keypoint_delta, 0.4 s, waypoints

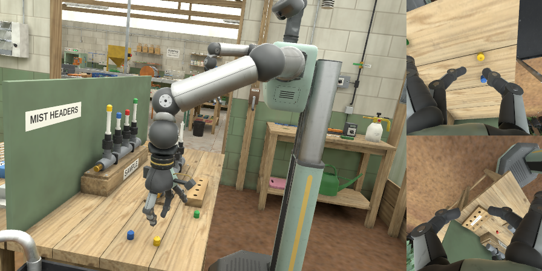R 38 199 1797, -1 100 0, 69 0 -72, 47, tips 0 -33 129, 23 103 129, 0 31 130, -23 103 129. L -73 405 735, 2 100 5, -43 5 -90, 30, tips 0 25 145, 23 -103 129, 0 -23 146, -23 -102 129. Base. Camera 483, 3 22 97, 99 -12 0

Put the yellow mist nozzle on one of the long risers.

R500500500503500496497500503t500500500i500500500m500500500r500500500 L503524483502500502493502496t500500500i500500500m500500500r500500500 B500500500
